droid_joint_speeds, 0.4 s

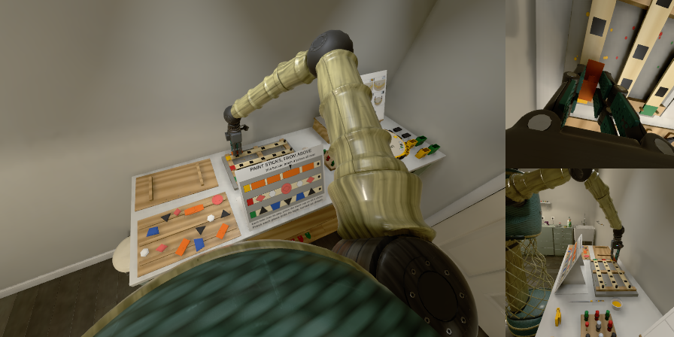R joints 109 30 32 84 -62 -48 -48, 830 -293 91, -1 0 -100, -99 13 1, 24. Torso joints 824. Base. Head -27 50. Camera 119 -37 818, 58 -29 -76, -45 -89 0

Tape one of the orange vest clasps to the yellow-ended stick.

[-0.06, 0.03, 0.02, -0.07, 0.01, 0.01, -0.16, 0.80, 0.000, 0.000, 0.000, 0.000, 0.00, 0.00]
